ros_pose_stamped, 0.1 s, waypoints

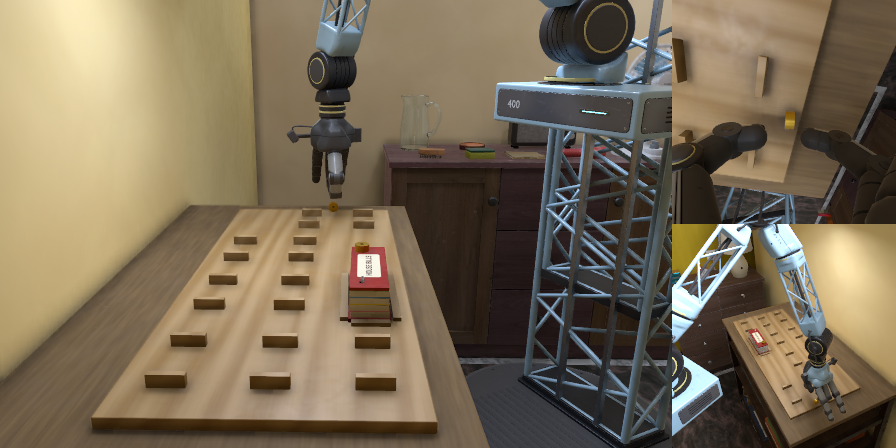R 482 -289 58, -1 0 -100, -32 -95 0, 33, tips 0 -29 158, 30 125 157, 0 27 160, -30 125 157. Base. Camera 1014 880 367, -40 -87 -28, -91 42 0
pose: {position: {x: 0.4821, y: -0.2888, z: 0.0576}, orientation: {x: -0.987, y: 0.162, z: 0.003, w: 0.001}}
gripper: {position: 0.0331}
thumb: {thumb_x: 0.0000, thumb_y: -0.0293, thumb_z: 0.1582}
index: {index_x: 0.0303, index_y: 0.1246, index_z: 0.1567}
middle: {middle_x: 0.0000, middle_y: 0.0271, middle_z: 0.1603}
ring: {ring_x: -0.0303, ring_y: 0.1245, ring_z: 0.1568}
base: {forward: 0.0000, left: 0.0000, turn_left: 0.000}

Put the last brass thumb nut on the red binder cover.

pose: {position: {x: 0.4804, y: -0.2861, z: 0.0381}, orientation: {x: -0.987, y: 0.162, z: 0.003, w: 0.001}}
gripper: {position: 0.0329}
thumb: {thumb_x: 0.0000, thumb_y: -0.0300, thumb_z: 0.1581}
middle: {middle_x: 0.0000, middle_y: 0.0275, middle_z: 0.1605}
base: {forward: 0.0001, left: 0.0000, turn_left: 0.000}
